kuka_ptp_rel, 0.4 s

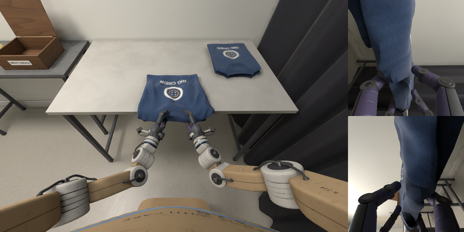R joints 35 6 -105 48 61 -15 -117, 524 -58 10, 94 34 -3, -3 0 -100, 18, tips 0 -17 146, 0 17 147. L joints 24 2 -75 51 48 3 -139, 523 38 9, 94 -34 -3, 4 0 100, 19, tips 0 18 146, 0 -18 147. Torso joints 504. Base. Head 0 53. Camera 95 0 566, 60 0 -80, 0 -100 0

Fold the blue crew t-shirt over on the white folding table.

R: PTP_REL {A1 -0.20, A2 -0.07, A3 -0.03, A4 -0.15, A5 0.16, A6 0.10, A7 -0.02}
R: GRIP(1.1)
R: SET_thumb({thumb_x 0.0, thumb_y 7.7, thumb_z 0.1})
R: SET_index({index_x 0.0, index_y -6.7, index_z 0.2})
L: PTP_REL {A1 -0.25, A2 -0.11, A3 -0.03, A4 -0.23, A5 0.20, A6 0.26, A7 0.02}
L: GRIP(5.0)
L: SET_thumb({thumb_x 0.0, thumb_y -6.4, thumb_z 0.0})
L: SET_index({index_x 0.0, index_y 5.4, index_z 0.2})
